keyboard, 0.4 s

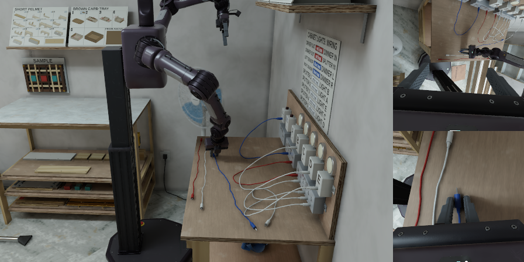R 84 747 1564, -8 84 54, 99 0 15, 20. L 160 215 1912, 9 87 -49, -3 -49 -87, 110. Base. Camera 1622, 0 37 93, 100 1 0

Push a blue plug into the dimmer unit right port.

R> x19
